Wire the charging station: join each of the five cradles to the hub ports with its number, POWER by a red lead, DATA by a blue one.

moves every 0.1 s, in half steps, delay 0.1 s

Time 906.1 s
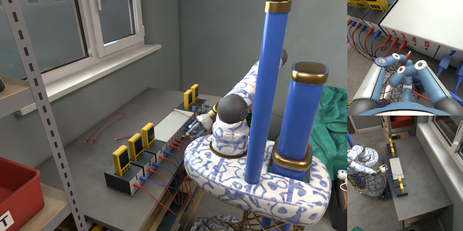C528 R513672516421556477523563574011t500495643i482489595m496513646e607572510

hold
hold
hold
R493508501499500498500
R485514505
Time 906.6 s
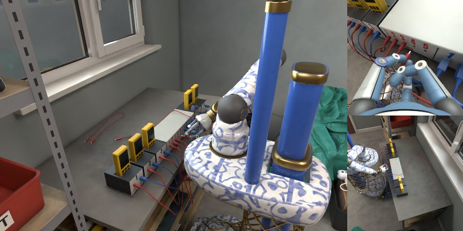C528 R512672517421556477523563574011t500495643i482489595m496513646e606572511

R487510506499500498500
R488502505
R493500504
R494500502
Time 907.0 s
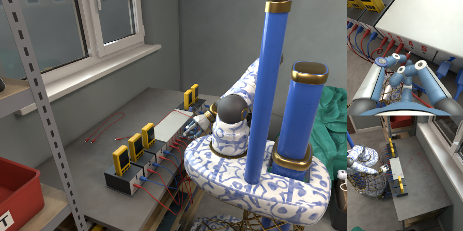C528 R509673518421557476523563574011t500495643i482489595m496513646e604574513

hold
hold
hold
R498500501501502502500
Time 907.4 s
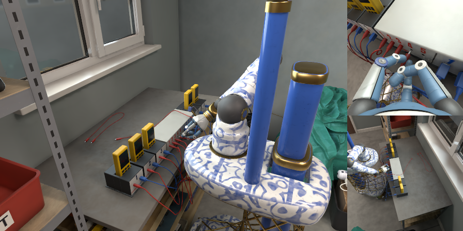C528 R509673518421557476523563574011t500495643i482489595m496513646e604574513

R497498503
R495498504
R493500504
R494500502
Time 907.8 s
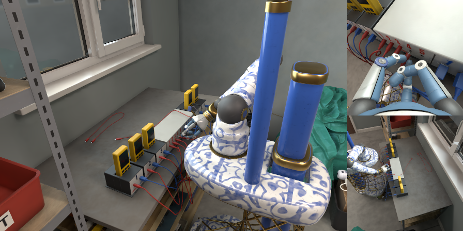C528 R508673519421557477524563574011t500494643i482489595m496513646e604575514

R497500503
R497500503
hold
hold
R496500501
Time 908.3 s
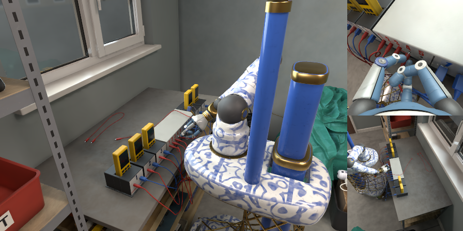C528 R508673519421557477524563574011t500494643i482489595m496513646e604575514

R494500502
R494500502
R494500502
R494500502
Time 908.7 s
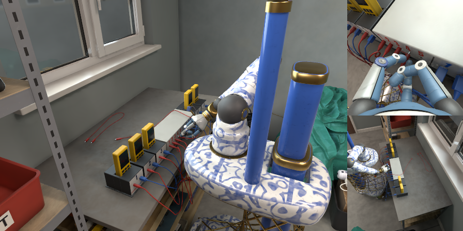C528 R507673519421557477524563574011t500494643i482489595m496513646e603575514

hold
hold
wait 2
R493500501
R491502502
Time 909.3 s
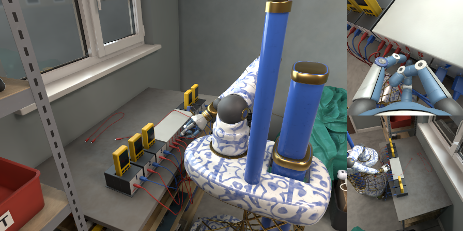C528 R507673519421557477524563574011t500494643i482489595m496513646e603575514

R490502503
R490502503
hold
hold
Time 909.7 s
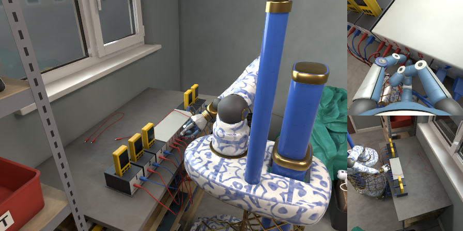C528 R506673519421557477524563574011t500494643i482489595m495513646e603575515

hold
hold
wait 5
R493500504501496504500
R491500505504492507500
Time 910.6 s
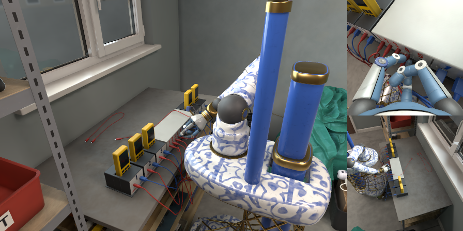C528 R506673519421557477523563574011t500494643i482489595m495513646e603575515

R491502505504494507500
R490502503
R491500502
R491500502
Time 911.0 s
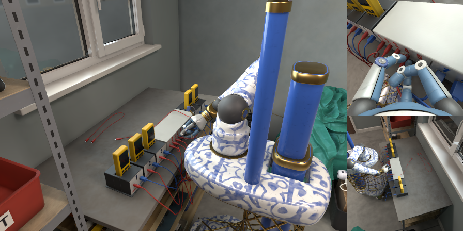C528 R506673520420554475518562576011t500494643i482489595m494512646e603577515

hold
hold
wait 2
R493500504
hold
